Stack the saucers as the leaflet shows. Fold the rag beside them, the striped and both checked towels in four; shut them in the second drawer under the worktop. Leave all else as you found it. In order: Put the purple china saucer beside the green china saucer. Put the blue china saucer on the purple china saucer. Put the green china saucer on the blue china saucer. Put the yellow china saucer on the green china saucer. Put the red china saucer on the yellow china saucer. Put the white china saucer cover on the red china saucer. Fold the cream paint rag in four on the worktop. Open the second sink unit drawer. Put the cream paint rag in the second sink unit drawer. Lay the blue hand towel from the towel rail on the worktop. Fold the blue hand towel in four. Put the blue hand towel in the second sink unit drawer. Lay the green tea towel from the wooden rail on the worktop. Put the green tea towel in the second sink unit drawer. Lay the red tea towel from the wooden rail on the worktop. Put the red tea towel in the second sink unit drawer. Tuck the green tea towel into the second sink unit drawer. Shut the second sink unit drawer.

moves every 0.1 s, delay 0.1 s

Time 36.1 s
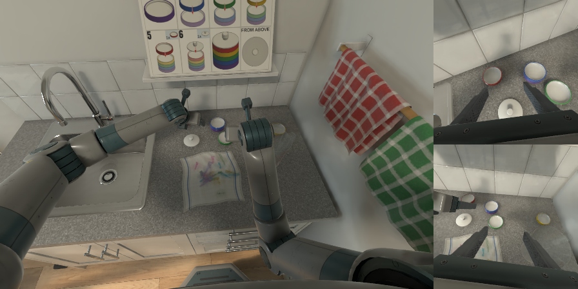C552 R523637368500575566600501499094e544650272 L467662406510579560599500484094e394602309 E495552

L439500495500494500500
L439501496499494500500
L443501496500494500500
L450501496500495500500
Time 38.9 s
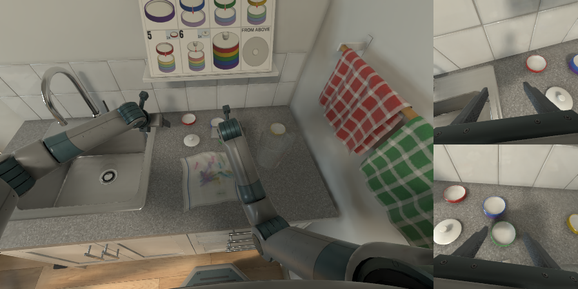C552 R512673395502580560600500496094e540647280 L432663404502580560600501496094e376598298 E495552

R500512505
hold
hold
hold
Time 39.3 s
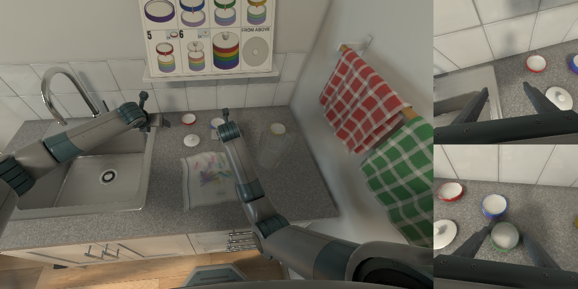C552 R511677397502580560600500496094e540646280 L432663404502580560600501496094e376598298 E495552

hold
R501499499500500500495
hold
hold
R501499499500500500495
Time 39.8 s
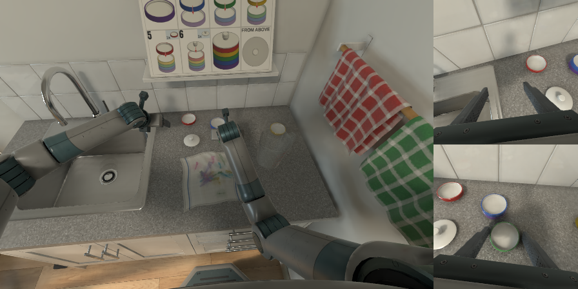C552 R511677397502580560600500497089e540646280 L432663404502580560600501496094e376598298 E495552

hold
R501499499500500500495
hold
R501499499500500500495
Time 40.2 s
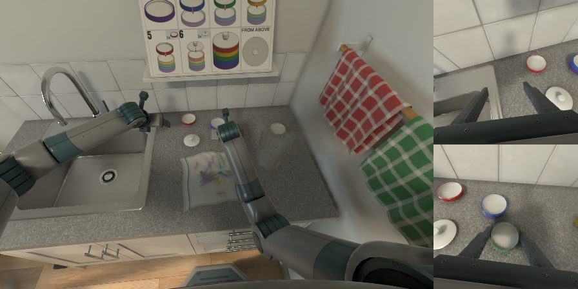C552 R511677397502580560600500496079e540646280 L432663404502580560600501496094e376598298 E495552

hold
R501499499500500500495
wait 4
R500489500
R500480501
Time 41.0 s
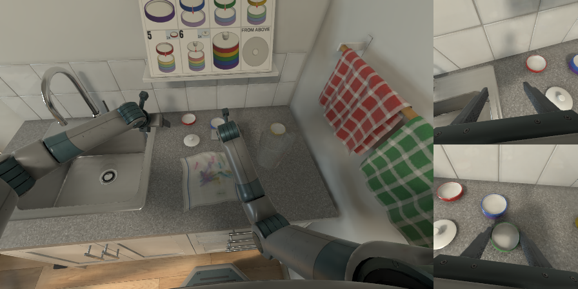C552 R511676397502580560600500496074e540646280 L432663404502580560600501496094e376598298 E495552

R497472507
R493470514
R487474525
R483481533
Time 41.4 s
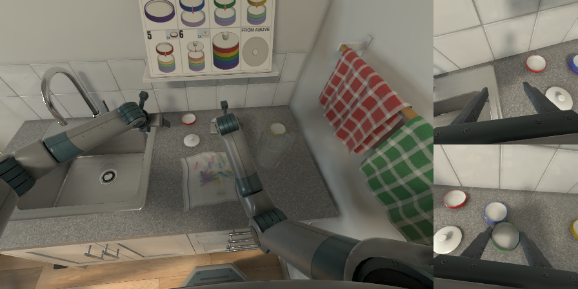C552 R509668402502580560600500497074e537643287 L432663404502580560600501496094e376598299 E495552

R481490539501502500500
R481495540501504500500
R485499534501504500500
R490500525501504500500
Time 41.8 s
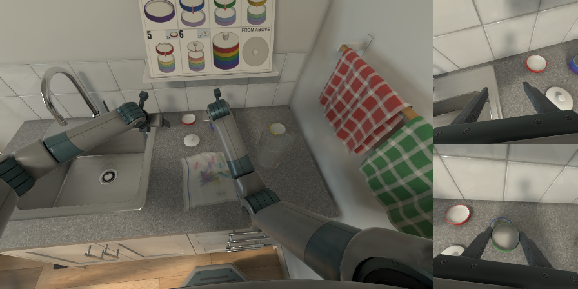C552 R503666414505580560600499493074e531634298 L432663404502580560600501496094e376598298 E495552

R495500514
hold
hold
hold
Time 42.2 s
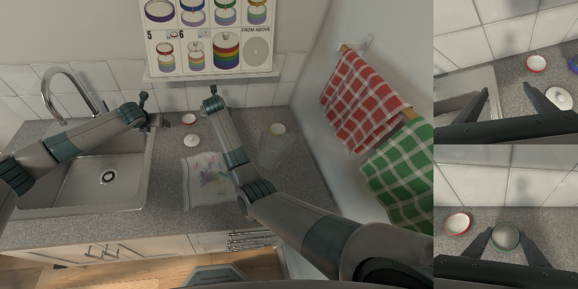C552 R501666418506580560600500491074e530632301 L432663403502580560600501496094e376598298 E495552

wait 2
R501501499
R501502499
R501504499
R501505498
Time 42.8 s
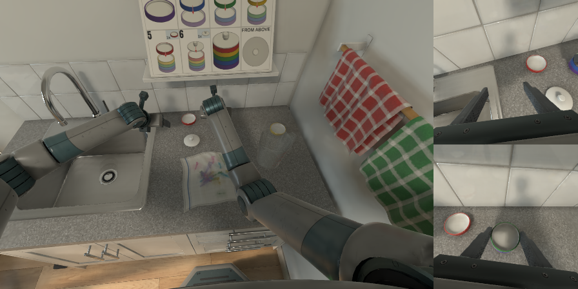C552 R501667418506580560600500491074e530632300 L432663404502580560600501496094e376598298 E495552

R501505498
R501505499
R501504499
R502504499
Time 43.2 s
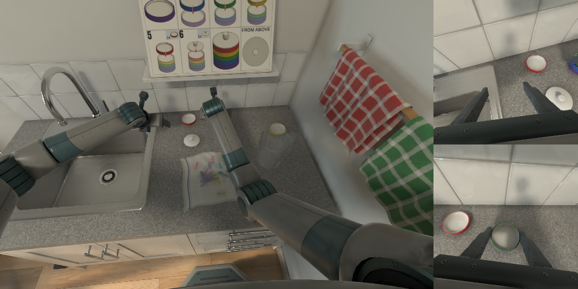C552 R501669418506580560600500491074e530632300 L432663404502580560600501496094e376598298 E495552

R502504499
R501504499
R501503499
R501498499
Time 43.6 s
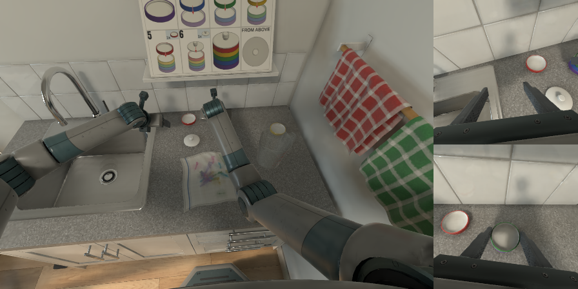C552 R501670419506579561600500491074e530632300 L432662404502580560600501496094e376598299 E495552

hold
hold
hold
hold
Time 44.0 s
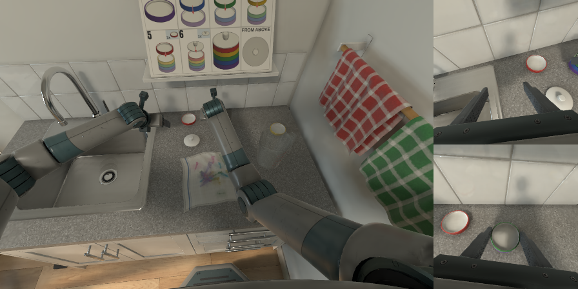C552 R501670418506580560600500491074e530632300 L432663403502580560600501496094e376598298 E495552

hold
R501499499500500501520
hold
hold
R502499499500500500500
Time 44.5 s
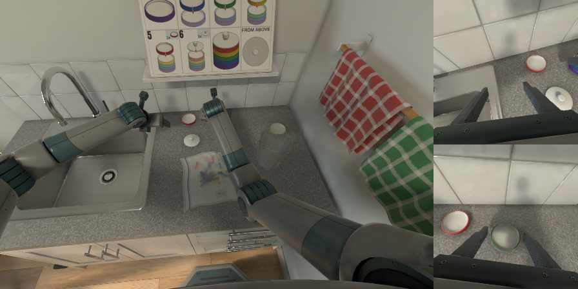C552 R501670419505580560600500491094e530632300 L432663404502580560600501496094e376598298 E495552

hold
hold
R501492492
R503486485500501500500
R507482477500503500500
